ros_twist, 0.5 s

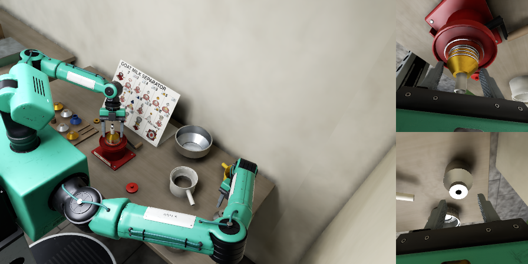R 529 -488 109, -27 -1 -96, 3 -100 0, 58. L 472 127 127, -30 -30 -91, 72 -69 -1, 68. Base. Camera -201 -720 1171, 63 38 -67, 62 -77 15

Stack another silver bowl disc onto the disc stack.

right_twist: {linear: {x: 0.000, y: 0.000, z: 0.000}, angular: {x: 0.00, y: 0.00, z: 0.00}}
right_gripper: {position: 0.058}
left_twist: {linear: {x: 0.022, y: 0.023, z: 0.038}, angular: {x: 0.00, y: 0.00, z: 0.00}}
left_gripper: {position: 0.068}
cmd_vel: {linear: {x: 0.000, y: 0.000}, angular: {z: 0.000}}
